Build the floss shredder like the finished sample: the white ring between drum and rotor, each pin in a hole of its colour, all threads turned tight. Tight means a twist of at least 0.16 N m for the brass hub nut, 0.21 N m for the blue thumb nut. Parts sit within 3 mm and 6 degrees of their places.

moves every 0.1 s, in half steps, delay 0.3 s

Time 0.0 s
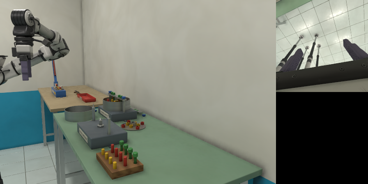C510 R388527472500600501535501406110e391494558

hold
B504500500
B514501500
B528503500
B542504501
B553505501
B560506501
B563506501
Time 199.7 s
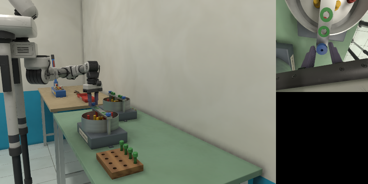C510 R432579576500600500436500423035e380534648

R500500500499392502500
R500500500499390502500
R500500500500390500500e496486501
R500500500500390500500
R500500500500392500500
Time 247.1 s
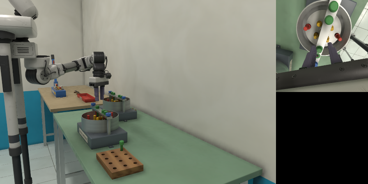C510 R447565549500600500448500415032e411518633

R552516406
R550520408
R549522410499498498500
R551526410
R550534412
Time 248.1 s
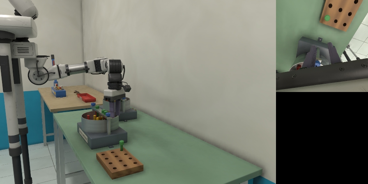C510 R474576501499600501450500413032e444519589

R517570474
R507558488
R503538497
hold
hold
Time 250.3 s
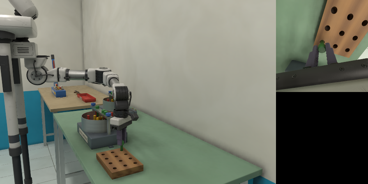C510 R481603489500600500450500413020e449534572

hold
R500474500
R500446500
R497416503
R494400509
R488392522
R481396534
R472404550
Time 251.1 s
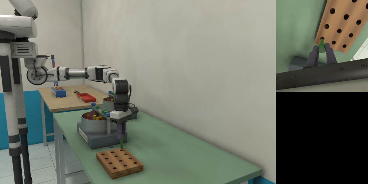C510 R481594489500600500451500413020e449528573

R465414563
R459428576499502502500
R453440583
R449454590
R448464596
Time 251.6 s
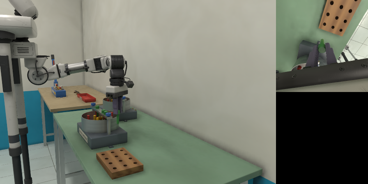C510 R475568500501600500450500413020e445515584

R447472598501502502500
R445478599
R445486599
R446490600
R446494601499502502500
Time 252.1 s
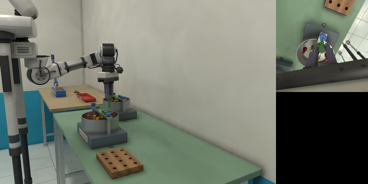C510 R462555523501600500449500414020e433509607

R444498601e406506582
R444510601e392498579
R448522596e392512571
R456538579500502500500
R467550562
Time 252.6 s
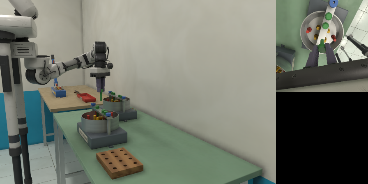C510 R448553549500600500448500415020e413511630

R482548537
R492538514
R499522502
R500508500
hold
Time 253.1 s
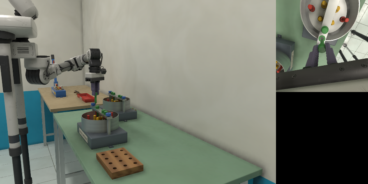C510 R437562567500600500447500415020e391519643

hold
R500500500
R500504500
R499510502
R500516500
R500524500
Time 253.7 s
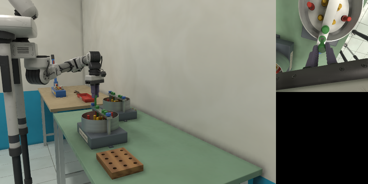C510 R437565568500600500447500415020e391520644

R500534500
R500542500
R500546500
R500540500
R499530502
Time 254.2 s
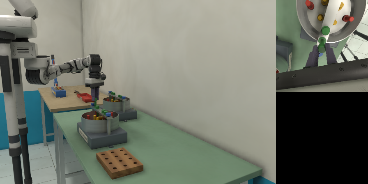C510 R437570568500600500447500415020e391523644

R499516502
hold
R499502502
hold
R499502502502500501511
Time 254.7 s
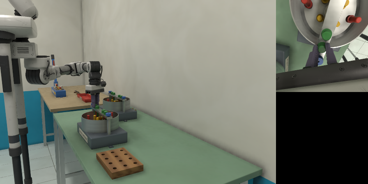C510 R437579567500600499447500415020e390527645

hold
hold
hold
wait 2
R500496500
R500480500
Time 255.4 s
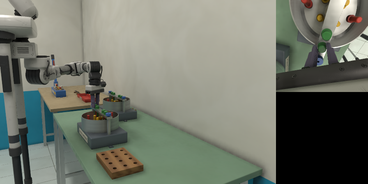C510 R437579568500600500447500415030e391527645

R500460500
R498434499
R494416498
R488408497
R482410497
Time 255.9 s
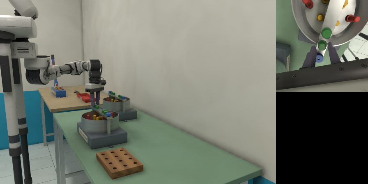C510 R437575568500600500447501415031e391525644

R480420497
R482436497
R488458499
R492476500
R496490499
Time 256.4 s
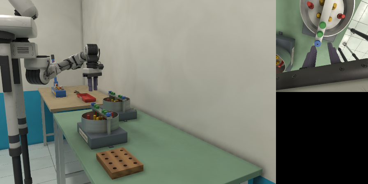C510 R434553567501600501447501415031e390514643

hold
R500500500
hold
hold
hold
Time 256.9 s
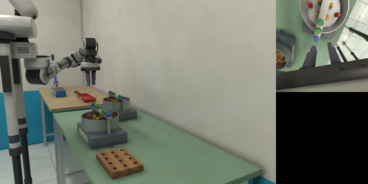C510 R432547567500600501447501415031e389511643

hold
hold
hold
hold
hold
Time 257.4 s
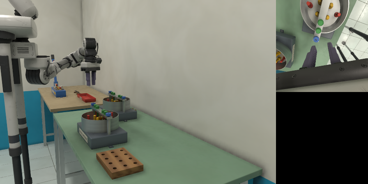C510 R432547567500600501447501415031e389511643

hold
hold
hold
hold
hold
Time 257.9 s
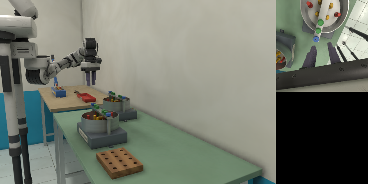C510 R432547567500600501447501415031e389511643

done
